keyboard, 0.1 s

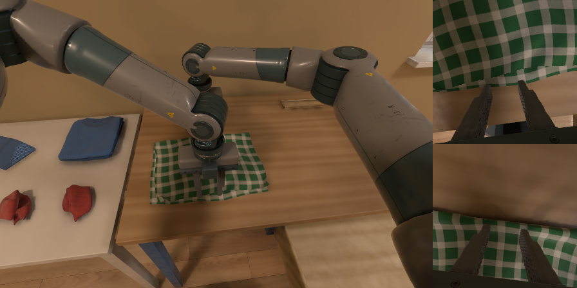R -48 489 530, 0 100 0, 99 0 12, 49. L -18 489 290, 0 100 0, 99 0 12, 43. Base. Head -6 46. Camera 1377, 0 72 69, 100 0 0

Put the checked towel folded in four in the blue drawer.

R> f1 L> f1
